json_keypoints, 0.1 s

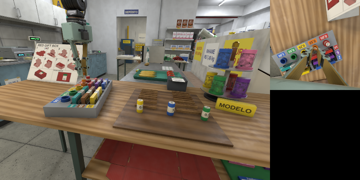R 798 -60 125, 0 -1 -100, 95 -32 0, 19. Camera 189 -479 275, 92 17 -34, 20 -98 4
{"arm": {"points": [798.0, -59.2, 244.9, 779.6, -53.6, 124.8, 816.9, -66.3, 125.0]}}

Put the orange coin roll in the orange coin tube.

{"arm": {"points": [798.2, -59.1, 241.9, 788.8, -56.8, 121.8, 807.8, -63.2, 121.9]}}
